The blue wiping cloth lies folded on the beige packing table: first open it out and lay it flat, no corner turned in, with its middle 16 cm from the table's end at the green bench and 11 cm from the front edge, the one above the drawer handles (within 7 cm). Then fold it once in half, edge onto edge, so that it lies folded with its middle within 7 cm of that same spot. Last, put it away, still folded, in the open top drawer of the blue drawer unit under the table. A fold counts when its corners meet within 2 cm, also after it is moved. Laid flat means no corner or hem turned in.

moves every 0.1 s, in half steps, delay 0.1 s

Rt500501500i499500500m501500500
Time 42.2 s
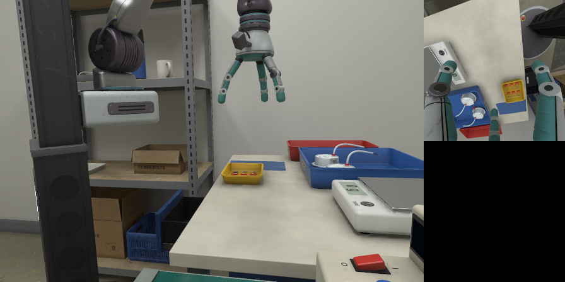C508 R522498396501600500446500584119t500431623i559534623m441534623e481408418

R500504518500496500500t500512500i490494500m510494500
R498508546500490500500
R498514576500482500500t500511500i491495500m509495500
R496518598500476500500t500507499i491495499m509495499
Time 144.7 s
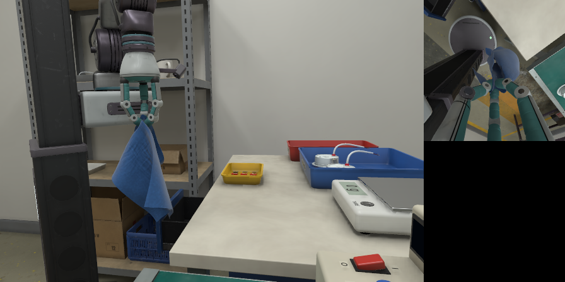C508 R467508388500600500498500400000t500495623i507504623m495503622e455400410

R500504500500562500500
R502504500500556500500
R502502500500544500500
R502502502500526500500
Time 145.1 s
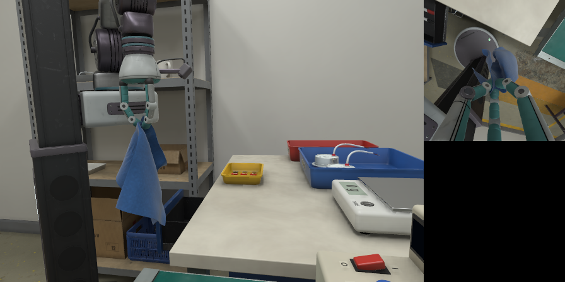C508 R467509388500600500461500408000t500495623i507504623m495503622e456400410

hold
hold
hold
hold
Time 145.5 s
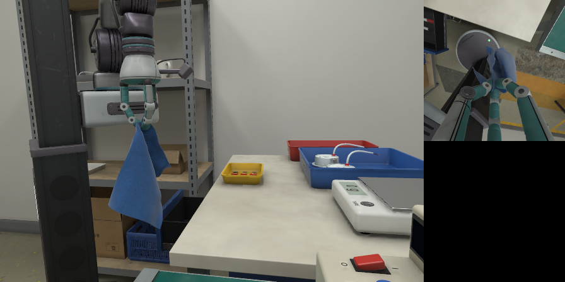C508 R467509388500600500457500410000t500495623i507504623m495503622e456400409

hold
R504500500
hold
hold
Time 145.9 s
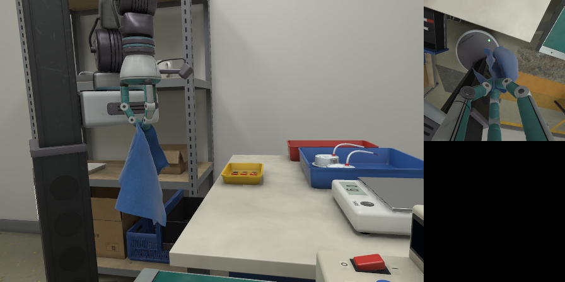C508 R467509388500600500457500410000t500495623i507504623m495503622e456400409

hold
hold
hold
hold
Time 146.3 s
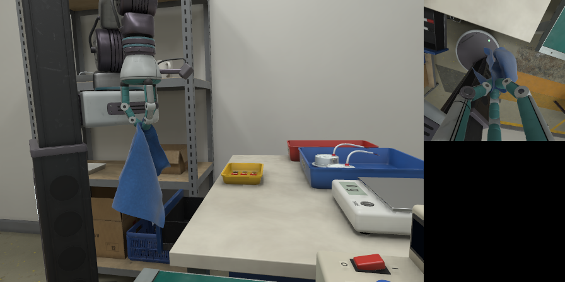C508 R467509388500600500457500410000t500495623i507504623m495503622e456400409

hold
hold
hold
R504528502500510500500
R506558500500520500500
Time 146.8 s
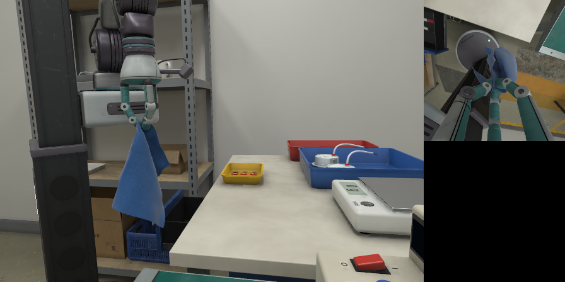C508 R467509388500600500457500410000t500495623i507504623m495503622e456400409

R512582498500524500500
R520592498500524500500
R528594500500520500500
R536590500500514500500
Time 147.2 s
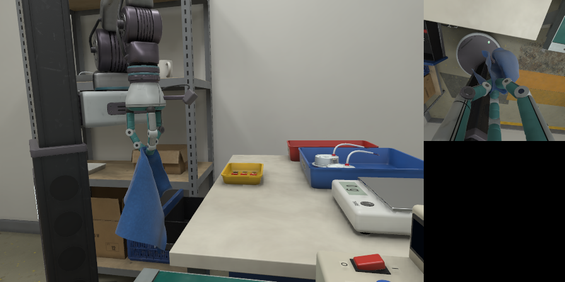C508 R469524388500600500444500417000t500495623i507504623m495503622e464411396

R540582500
R544574500
R550562498
R554550498
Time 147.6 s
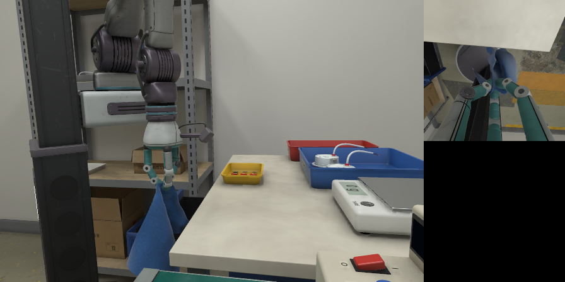C508 R477541387500600501439500421000t500495623i507504623m495503622e477427388

R554536498
R554524496
R556516496
R558512496
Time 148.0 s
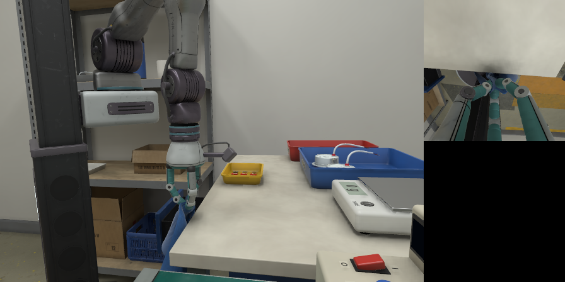C508 R489550386500600500439500421000t500495623i507504623m495503622e487437390

R558510496
R556506496
R552504496
R546502498
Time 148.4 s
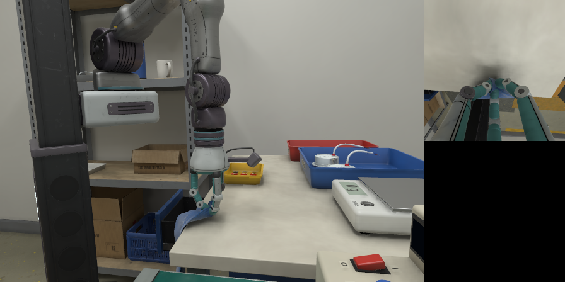C508 R500552385500600500439500421000t500495623i507504623m495503622e491439393

R530500498
R512500500
hold
hold
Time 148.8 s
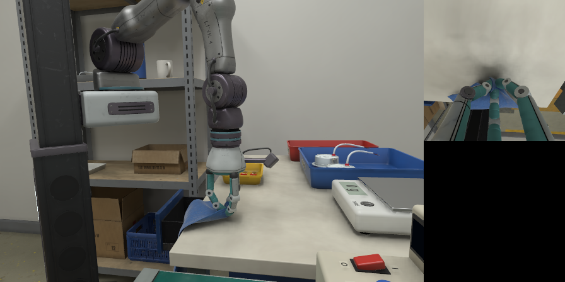C508 R506552384500600500439500421000t500495623i507504623m495503622e494440395

hold
hold
hold
R498500500
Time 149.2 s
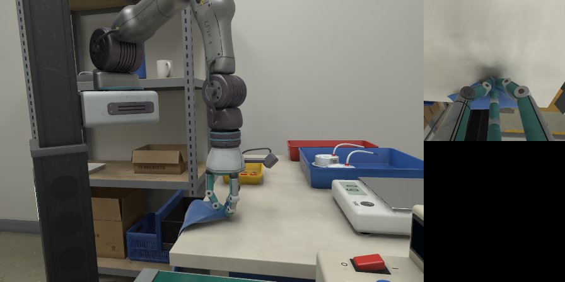C508 R506552384500600500439500421000t500495623i507504623m495503622e494441395

hold
hold
hold
hold
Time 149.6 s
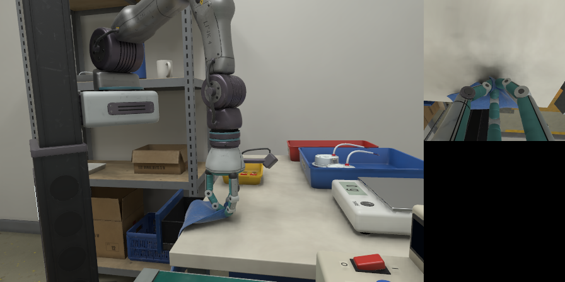C508 R506552384500600500439500421000t500495623i507504623m495503622e494441395

hold
hold
hold
hold
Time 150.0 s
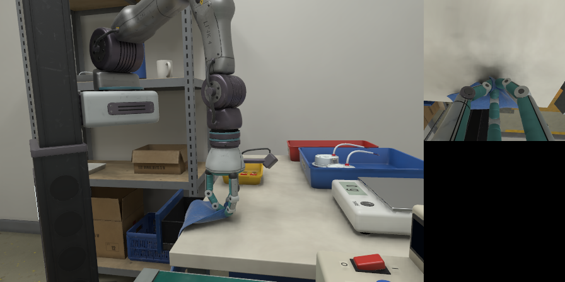C508 R506552384500600500439500421000t500495623i507504623m495503622e494441395

hold
hold
hold
hold
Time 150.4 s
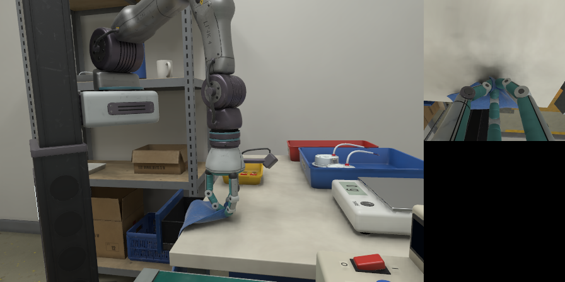C508 R506552384500600500439500421000t500495623i507504623m495503622e494441395

hold
R478490506
R458480510
R442472514
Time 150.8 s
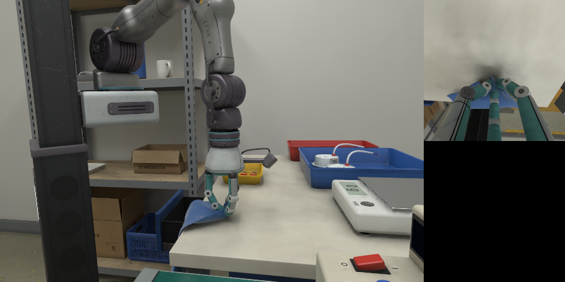C508 R503551385500600500439500421000t500495623i507504623m495503622e492438394

R440472516500500500500
R438474518500498500500
R438478522
R440484528500494500500
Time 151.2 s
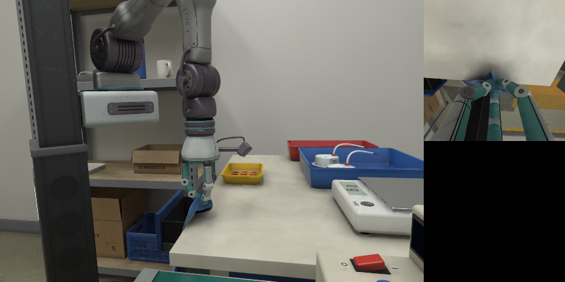C508 R493546387500600500440500420000t500495623i507504623m495503622e487433393

R442490534500490500500
R446496542502486502500
R456502548502484502500
R476510558500482500500
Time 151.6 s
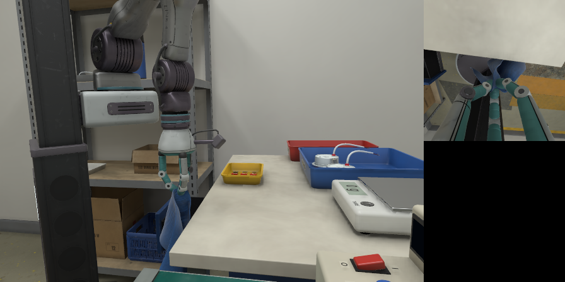C508 R479544395500600500446500416000t500495623i507504623m495503622e484431391

R494516562500480500500
R508516554502482502500
R508510532
R504504512500496500500
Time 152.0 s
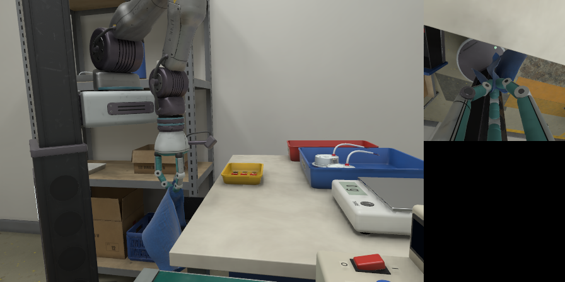C508 R479547406500600500457500410000t500495623i507504623m495503622e492436396

hold
hold
hold
hold
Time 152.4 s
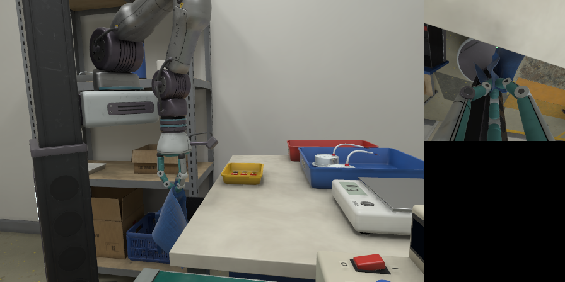C508 R479547407500600500458500409000t500495623i507504623m495503622e492436396

hold
hold
hold
hold
